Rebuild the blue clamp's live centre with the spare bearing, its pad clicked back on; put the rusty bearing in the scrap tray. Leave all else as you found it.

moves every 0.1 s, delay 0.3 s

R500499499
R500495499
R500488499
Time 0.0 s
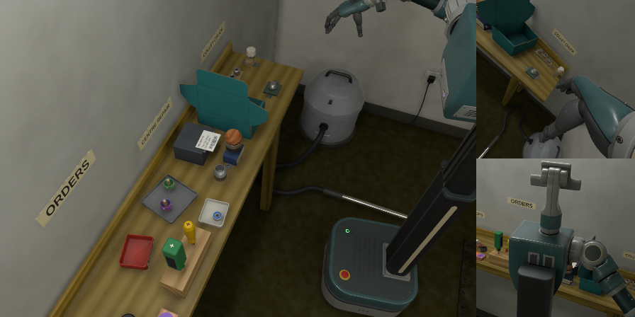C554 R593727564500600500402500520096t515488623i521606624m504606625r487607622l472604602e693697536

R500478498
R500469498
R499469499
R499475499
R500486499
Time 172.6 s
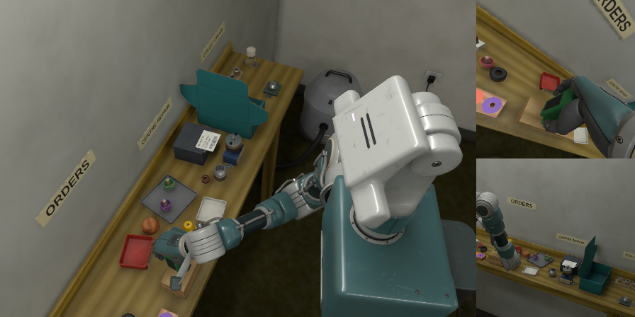C554 R456752355500600500411500546058t515510624i521583626m504583625r488584622l473586609e542730391

hold
Rt500505500m500495500r500495500l500496500
Rt500504500i500495500m500495500r500495500l500496500
Rt500504500i500494500m500495500r500495500l500496500
Rt500504500m500495500r500494500l500496500
Rt500504500i500499500m500495500r500494500l500496500
Rt500498500m500498500r500494500l500496500
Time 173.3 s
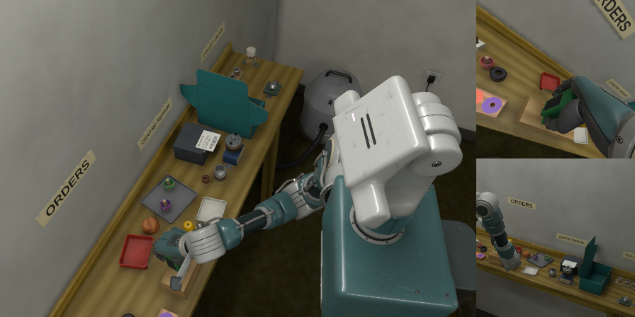C554 R456752355500600500411500546047t515515624i521578626m504577625r488578622l473580609e542730391

Rt501515497i500490498m500496499r500496499l500494500
Rt502532490i499480495m500492497r500495498
Rt504544482i499474492m501488496r500493498
Rt504542483m501488496
Rt504543482i499473491m501486495l500497500e494496509
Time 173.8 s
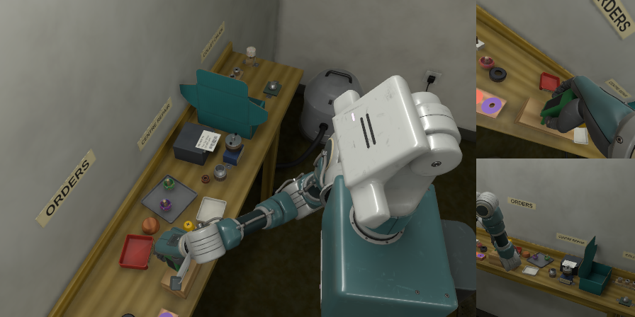C554 R456752355500600500411500546039t516519624i521574626m504573626r487571622l473573609e542730391

Rr501493498e485489524
Rl500498500e478481535
R500499500m500486496e475477536
Re475475533
R500499500e475474530
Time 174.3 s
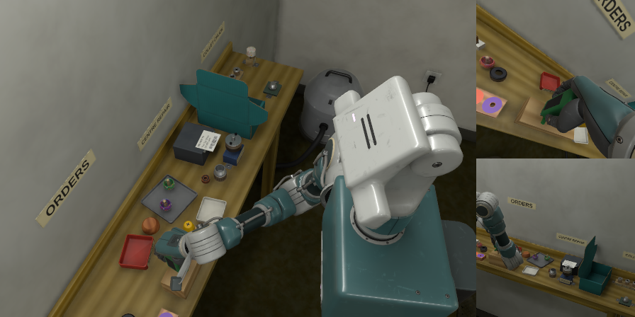C554 R456752355500600500411500545035t516522624i520573625m504572625r487571622l472568609e539728396

Re475472527
Re475472524
R500499500e475471521
R500498500500501501500t502543482e475470518
Re475469516
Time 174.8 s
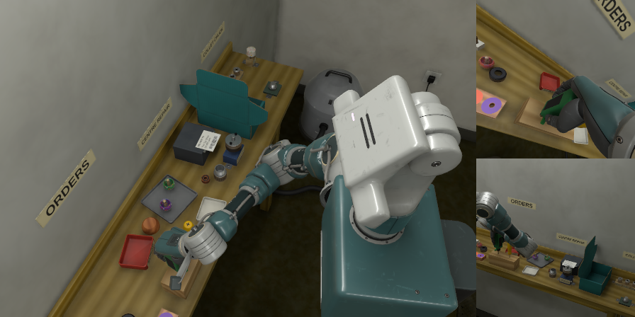C554 R456752355500600500411500545035t516522624i520573625m503572625r487570621l472568609e526715412

Re475469513
Re476469510
Re476468508
R499498499e476468506
Re477468504
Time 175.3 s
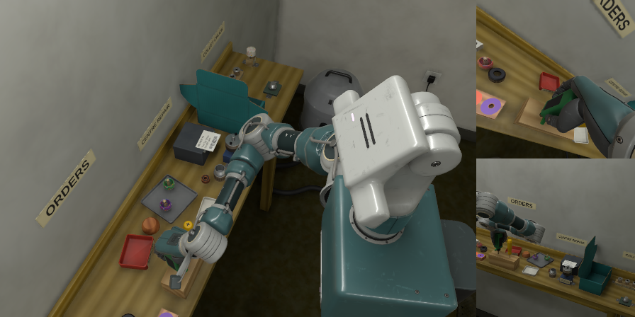C554 R456752355500600500411500546035t517522624i520573625m503571625r487570621l472568609e512700420

Rt501543481e477467501
Re477467498
Re476465495
R500497498500500501500e477464493
R499497498e477463490
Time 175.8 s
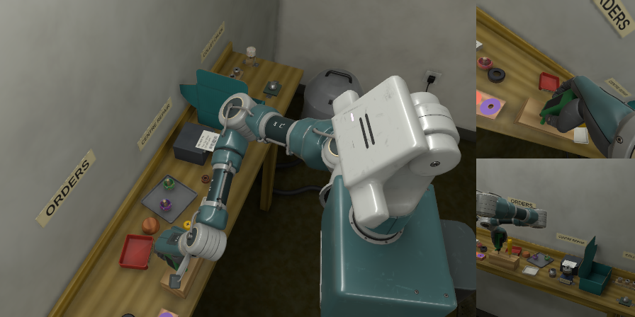C554 R456752355500600500411500546035t516522624i520573625m503571625r487570621l472568609e500684422

R499495498e480467489
R500487498e488474494
R501477498t501543482r501494499e497480502
R501467498e502480507
R501459498500500500500e504478508
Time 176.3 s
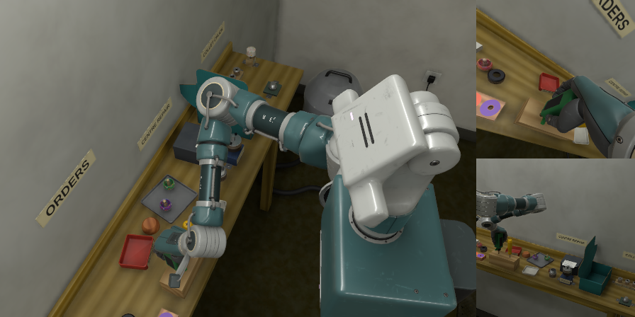C554 R456752355500600500411500546035t516522624i519573625m503572625r487570621l472568609e489666417

R501453498e505473507
R501449497501501500500e503471506
R501445497502502500500e503469504
R501442497503502500500e503465502
R501439497503503500500e503459499
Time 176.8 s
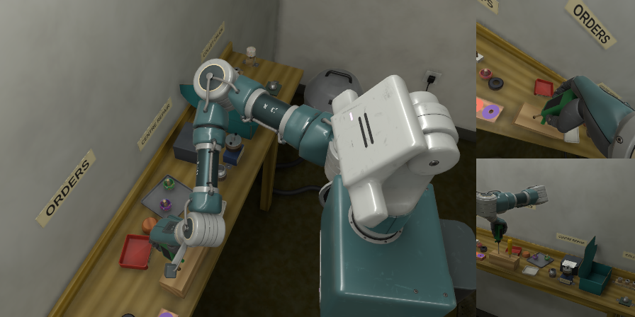C554 R456735355500600500411500546035t515522624i519573625m503572625r487571622l472568609e489655420

R502440498503503500500e505461498
R502441502504504500500e509464502
R503444510504504500500e515470506
R506452522504504501500e524477516
R508466534504504501500t500542482i501473492m502486495e531487523
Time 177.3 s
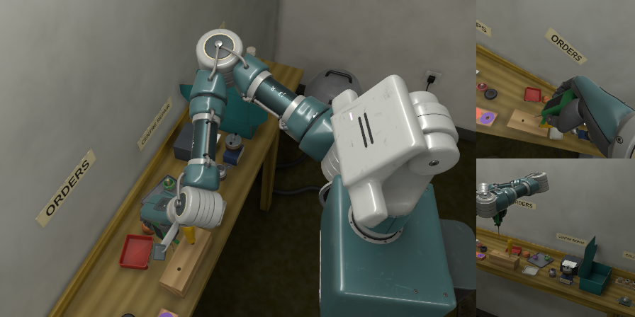C554 R456705355499600504413497550035t515522624i519573625m503572625r487571622l472568609e490636420

R511485545505504500500e537499530
R511501551505505500500e540510533
R511514552505505500500e540518531
R511521550505505501500e541522529
R512524548506505501500e540523524
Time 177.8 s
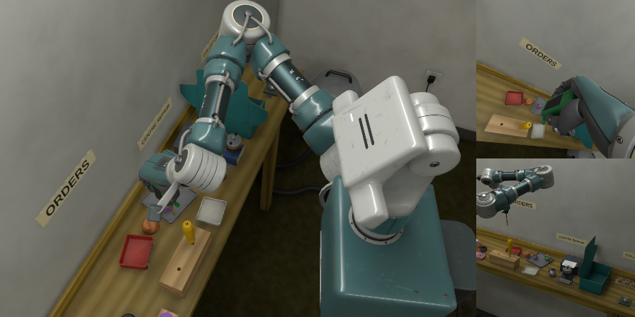C554 R458685370499599512417492555035t514522624i521572626m504572625r488571622l472568609e503626429

R512525548506505501500e541522520
R511525548506505500500t503543482i499475492m500486495r500492498e542526519
R511525549506505500500e542526515
R511525550506506501500
R512525549506505501500
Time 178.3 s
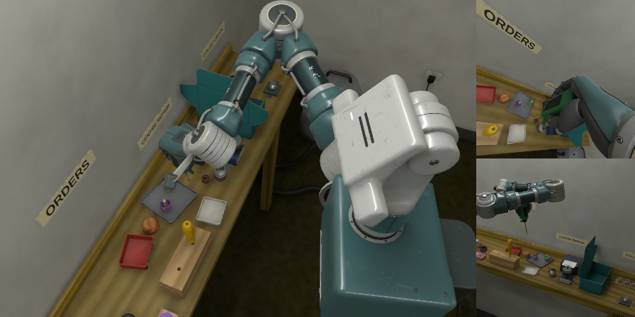C554 R463695395499598520422487561035t514521624i522572626m505572625r488572622l472568609e524637443

R512524548506505501500
R511524548506505501500
R511524549505505501500
R511525549505505500500
R511524549505505500500
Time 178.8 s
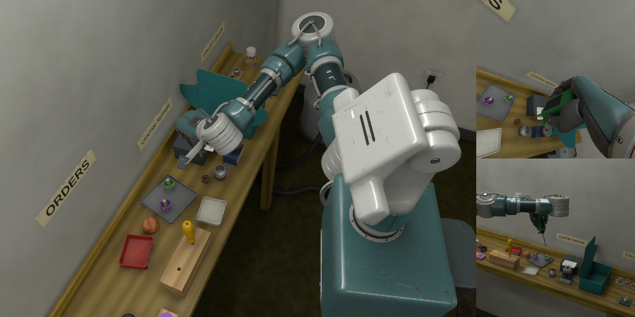C554 R468709421500596529428480566035t514521624i523572626m505572625r488572622l472568609e545648449

R511524548505504501500t504543482
R511524548505504501500
R511525548505504501500
R510527547505504501500
R509529545504504501500
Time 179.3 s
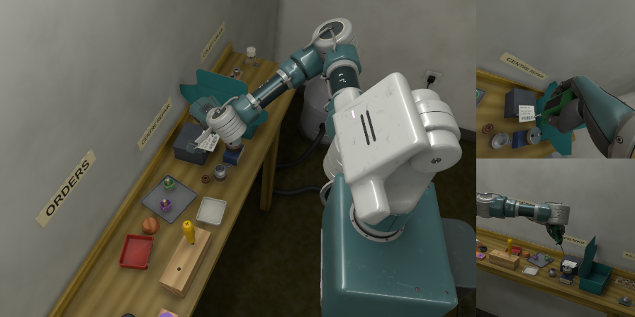C554 R473724451502592538435473571035t514521624i523572626m505572625r488572622l472568609e557652449

R508531538503503501500
R507533528503502501500
R506535510503502501500e477510499
R506532495e478513499
R507521487501501500500e487510499
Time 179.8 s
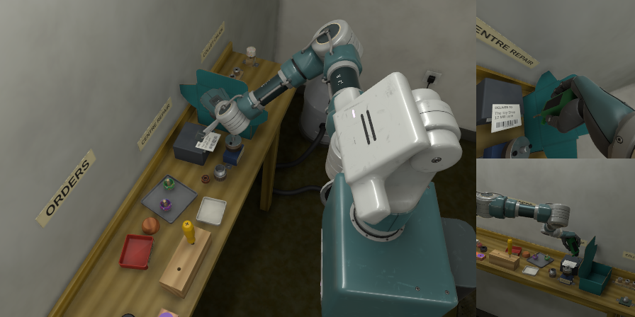C554 R477739476504590544440467573035t515521624i523572626m505572625r488572622l472568609e556653449

R507508489501501500500t504543482i497474492e495506499
R505501492
hold
hold
hold
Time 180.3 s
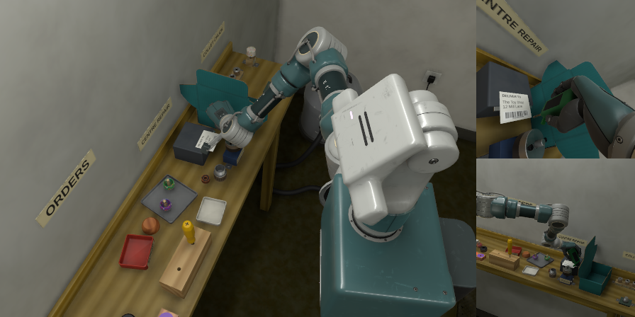C554 R480753477505588546442464573035t515521624i523572626m505572625r488571622l472568609e548658449

hold
R503499496500501501500
R505500493500503501500
R506501492501503502500
R505501492501503502500
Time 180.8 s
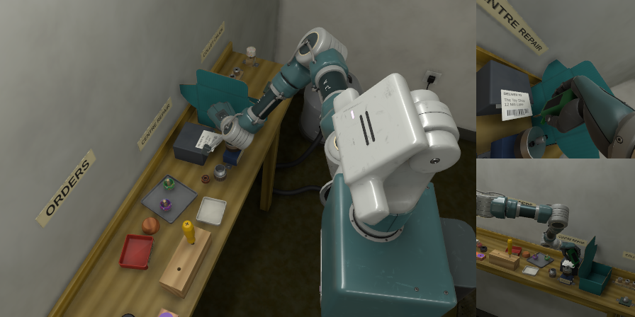C554 R481754476505588547442464574035t516522624i520572626m504572625r487571622l472568609e548658449

R505501493500503502500
R505502492500503501500
hold
R502499497500501500500
hold
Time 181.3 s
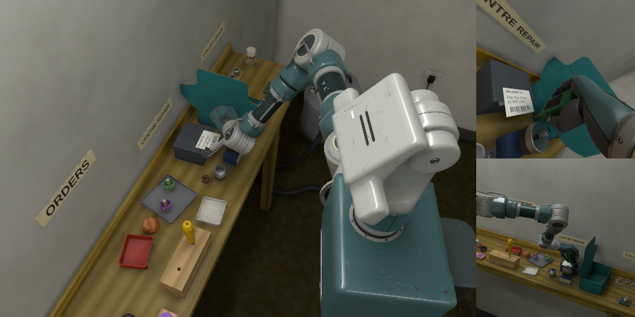C554 R483755473504588547447462576035t516522624i520572626m504572625r487571622l472568609e547659449

hold
R497495504
R492491510499499500500
R491480512497495499500
R493471510495490498500
R497465507493486497500
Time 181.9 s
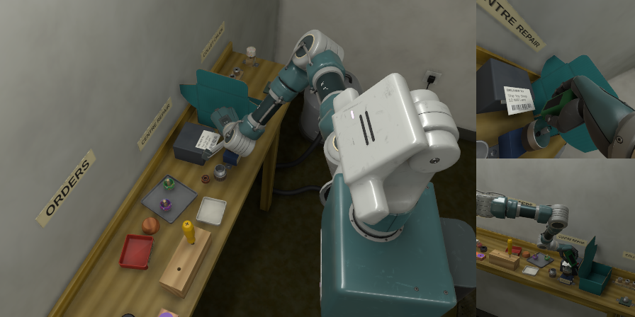C554 R483755473505588547449462577035t516521624i520572626m504572625r487570622l472568609e547659449

R500465504492484496500
R502467501492483496500
R501469499492483497500
R501470499491483497500
R503471499491483497500
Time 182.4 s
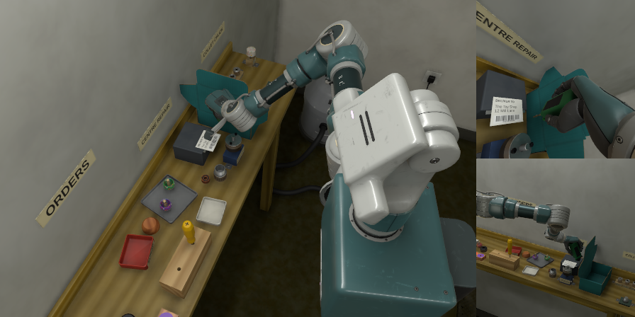C554 R480742478501592539434472569035t516521624i520572626m504572625r487570622l472568609e562653449

R505471498492483497500
R508472497493483497500e520490493
R512474495492482497500t502543482i500473491e518489493
R516478492492482497500
R522486488492483496500
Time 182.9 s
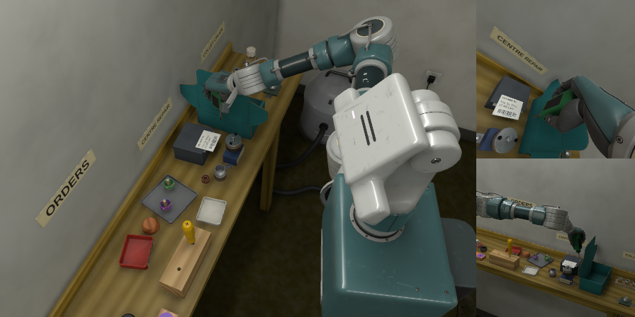C554 R480729478497597525416484551035t516522624i520572626m504572625r487570622l472568609e578647445

R526494485492483496500
R527501484493484497500
R526506484494487498500
R518510487495491498500
R510510492497495498500
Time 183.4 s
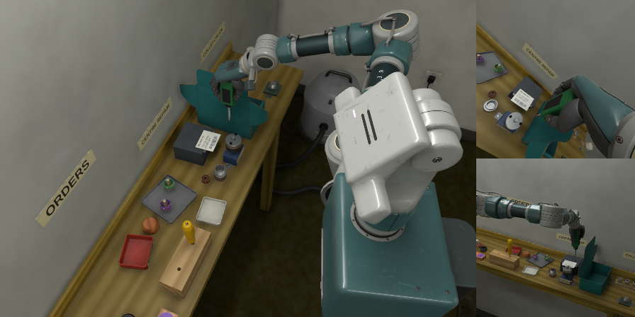C554 R489719473497600509402496521035t516521624i521572626m504572625r487571622l472568609e588641441

R503507496499497499500
hold
R500499498
hold
hold
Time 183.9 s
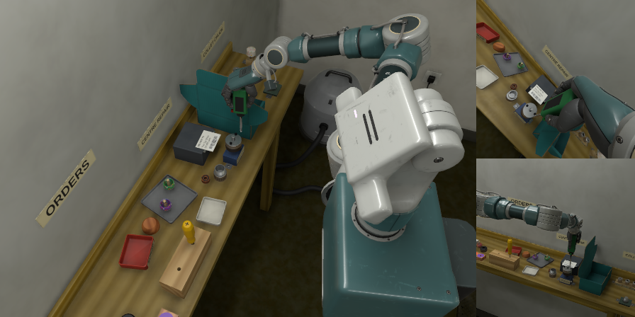C554 R497723469499600502400499507035t516521624i521572626m504572625r487571622l472568609e592642439

R497499501
R492501504
R490502505
R491503504
R495502502
R499501500
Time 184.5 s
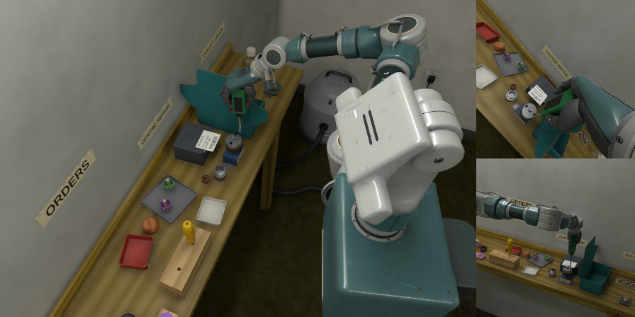C554 R496724470499600502400499507035t516521624i521572626m504572625r487571622l472568609e591643440

R501503498
R501506498
R500509498
R500509499
R501509498
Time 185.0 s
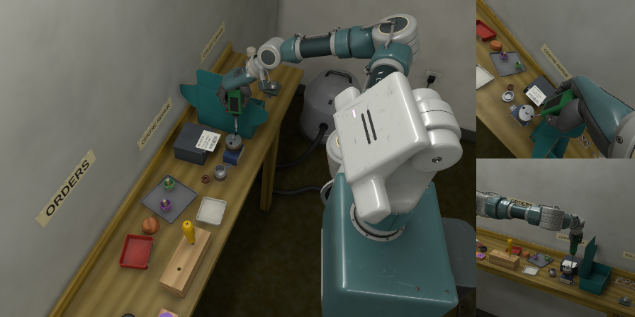C554 R493726472499600502400499507035t516521624i521572626m504572625r487571622l472568609e588644442

hold
Rt501543482i499474491m500486495r501493498
hold
hold
hold
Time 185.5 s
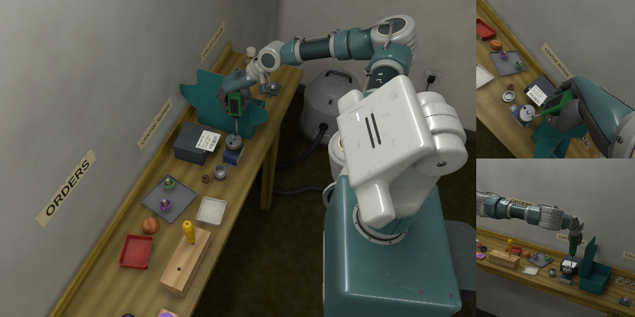C554 R493728471499600502400498507035t516521624i521572626m504571625r487571622l472568609e586644442

hold
R502508498
hold
hold
R502508499
